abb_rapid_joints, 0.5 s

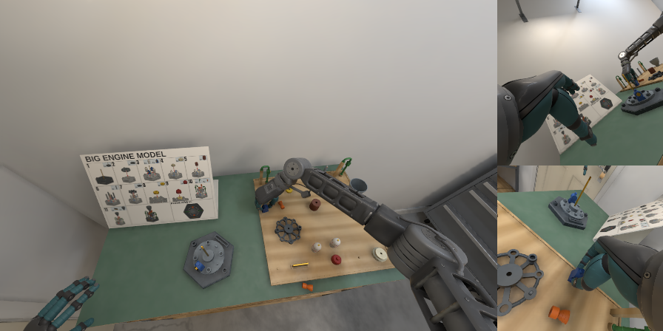R joints 57 32 -68 72 98 -70 -73, 557 -116 41, 1 0 -100, -17 98 0, 11, tips 15 29 125, 15 66 126, 6 44 74, -10 40 66. L joints 93 132 -137 126 11 40 38, 299 376 150, 64 -42 -64, -55 34 -76, 96, tips 15 12 123, 21 -106 124, 4 -106 125, -13 -107 122. Torso joints 504. Base. Camera 235 -9 722, 62 -8 -78, -12 -99 0
T_ROB_R: MoveAbsJ [56.7,32.0,-67.9,71.6,97.7,-69.7,-72.9], vmax, fine, tool0;
T_ROB_R: g_MoveTo 10.9;
T_ROB_R: Set_thumb [15.4,28.9,124.9];
T_ROB_R: Set_index [15.5,65.7,125.6];
T_ROB_R: Set_middle [6.2,43.8,74.1];
T_ROB_R: Set_ring [-9.9,40.5,66.1];
T_ROB_L: MoveAbsJ [92.8,131.6,-137.3,125.8,11.4,40.3,38.0], vmax, fine, tool0;
T_ROB_L: g_MoveTo 96.0;
T_ROB_L: Set_thumb [15.1,12.0,123.1];
T_ROB_L: Set_index [21.1,-105.7,124.2];
T_ROB_L: Set_middle [4.0,-106.2,125.3];
T_ROB_L: Set_ring [-12.5,-106.9,121.5];
Set_torso [503.7];
Set_base [0.0,0.0,0.0];

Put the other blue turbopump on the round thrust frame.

T_ROB_R: MoveAbsJ [57.0,32.4,-67.7,72.3,97.8,-70.1,-72.3], vmax, fine, tool0;
T_ROB_R: g_MoveTo 0.0;
T_ROB_R: Set_thumb [16.3,43.5,120.2];
T_ROB_R: Set_index [17.2,51.1,120.9];
T_ROB_R: Set_middle [6.2,43.8,71.1];
T_ROB_R: Set_ring [-9.9,40.5,61.9];
Set_base [-0.2,0.0,0.0];
